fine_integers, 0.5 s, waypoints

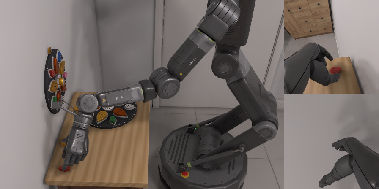R 549 -41 1312, 62 76 -20, 78 -61 11, 96, tips 15 -12 123, 21 106 124, 4 106 125, -13 107 122, -28 104 102. L 469 696 805, 41 20 -89, 44 -90 0, 26, tips 15 -19 124, 15 -75 125, 6 -44 74, -10 -40 66, -22 -39 60. Base. Camera 0 1349 1685, 21 -76 -61, -96 -27 0
54920,-4078,131156,-18611,-10120,-16109,9600,1495,-1202,12307,2111,10564,12424,395,10632,12533,-1254,10667,12163,-2815,10435,10223,46942,69579,80548,-28769,-6659,-6933,2562,1497,-1870,12439,1523,-7500,12545,636,-4365,7403,-1007,-4038,6627,-2165,-3902,5951,0,0,0

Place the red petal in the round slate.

54877,-4090,131179,-18605,-10121,-16120,9600,1492,-1200,12307,2112,10562,12425,393,10631,12533,-1256,10666,12164,-2816,10434,10224,46862,69373,78855,-28690,-6898,-6892,1832,1497,-2370,12439,1523,-7000,12545,636,-4362,7381,-1011,-4028,6592,-2141,-3897,5959,2,-20,1
